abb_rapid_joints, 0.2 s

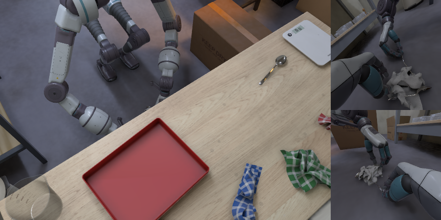R joints 69 41 -63 74 109 -46 -54, 582 -152 31, -45 30 -84, 54 84 1, 0, tips 20 49 153, 29 66 154, 6 68 154. L joints 47 24 -42 99 23 -46 -9, 586 0 61, 0 0 -100, -66 75 0, 28, tips 22 -34 153, 30 -82 154, 6 -82 155. Torso joints 19. Base. Camera 1401 -523 1790, -41 29 -87, 58 82 0
T_ROB_R: MoveAbsJ [69.4,41.0,-63.4,73.9,108.8,-45.6,-53.7], vmax, fine, tool0;
T_ROB_R: g_MoveTo 0.0;
T_ROB_R: Set_thumb [19.9,49.1,153.2];
T_ROB_R: Set_index [29.0,66.4,153.8];
T_ROB_R: Set_middle [5.5,68.0,153.9];
T_ROB_L: MoveAbsJ [47.5,23.7,-41.7,98.7,22.7,-46.0,-8.9], vmax, fine, tool0;
T_ROB_L: g_MoveTo 28.1;
T_ROB_L: Set_thumb [21.7,-33.6,152.8];
T_ROB_L: Set_index [30.0,-81.9,154.4];
T_ROB_L: Set_middle [5.9,-82.4,154.7];
Set_torso [18.8];
Set_base [0.0,0.0,0.0];

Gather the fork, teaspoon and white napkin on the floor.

T_ROB_R: MoveAbsJ [69.5,41.0,-63.4,73.9,108.7,-45.6,-53.6], vmax, fine, tool0;
T_ROB_R: Set_thumb [26.6,81.2,139.2];
T_ROB_R: Set_index [29.0,47.5,145.8];
T_ROB_R: Set_middle [6.3,58.8,149.4];
T_ROB_L: MoveAbsJ [45.8,23.7,-40.3,101.4,20.5,-47.6,-6.6], vmax, fine, tool0;
T_ROB_L: g_MoveTo 28.4;
T_ROB_L: Set_thumb [21.7,-33.5,152.8];
T_ROB_L: Set_index [30.0,-82.0,154.4];
T_ROB_L: Set_middle [5.9,-82.5,154.6];
